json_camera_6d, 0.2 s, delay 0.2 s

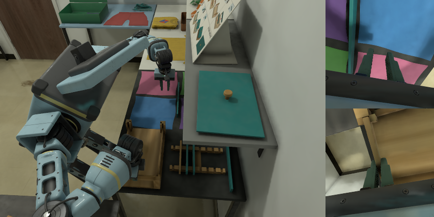R -114 280 917, 0 72 69, 9 -69 72, 7. L 13 -118 1285, 3 71 70, -100 -5 8, 26. Base. Camera 910, -3 -72 -70
{"right": {"position": [-0.114, 0.280, 0.917], "rotation": [-0.996, -0.062, 0.061, 0.087, -0.692, 0.717], "gripper": 0.007}, "left": {"position": [0.013, -0.118, 1.285], "rotation": [-0.091, 0.702, -0.706, -0.996, -0.046, 0.083], "gripper": 0.026}, "base": [0.000, 0.000, 0.000]}

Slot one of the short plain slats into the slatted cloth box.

{"right": {"position": [-0.114, 0.288, 0.925], "rotation": [-0.996, -0.062, 0.059, 0.086, -0.693, 0.715], "gripper": 0.000}, "left": {"position": [0.014, -0.118, 1.285], "rotation": [-0.091, 0.702, -0.706, -0.996, -0.046, 0.082], "gripper": 0.026}, "base": [0.000, 0.000, 0.000]}
